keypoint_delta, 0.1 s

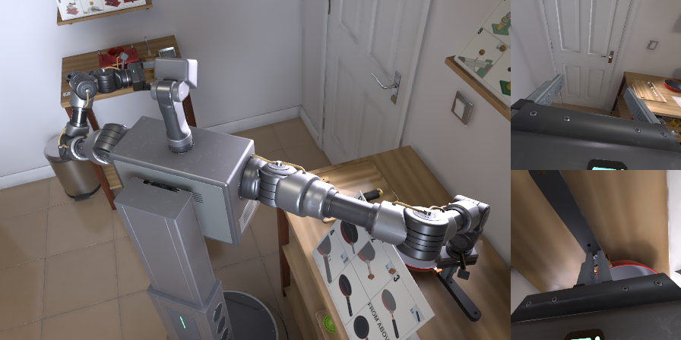R 498 1238 727, 0 100 0, -100 0 -9, 8. L -411 921 1427, 92 15 35, 34 12 -93, 110. Base. Camera 2162, -5 71 70, 100 7 0

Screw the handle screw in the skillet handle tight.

R500500500492500492508500508 L500500500 B500500500
